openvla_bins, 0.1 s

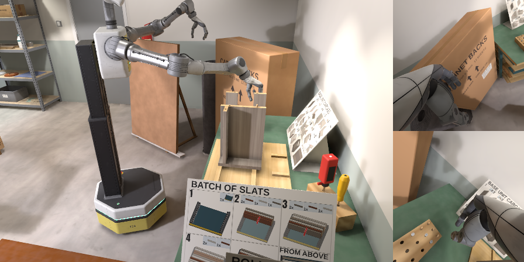R 336 -188 1625, 2 89 45, 100 -1 -3, 6, tips 16 35 135, 17 66 135, 7 47 80, -11 43 71. L 14 -708 2103, -14 90 42, -99 -11 -9, 67, tips 12 -9 134, 25 -93 135, 7 -93 136, -12 -93 132. Base. Camera 1509, -3 -89 -45

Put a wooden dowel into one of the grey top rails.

129 135 146 128 123 125 14 128 128 128 128 128 128 128 128 128 128 128 128 128 128 128 128 128 128 166 128 128 128 128 128 128 128 128 128 128 128 128 128 128 128
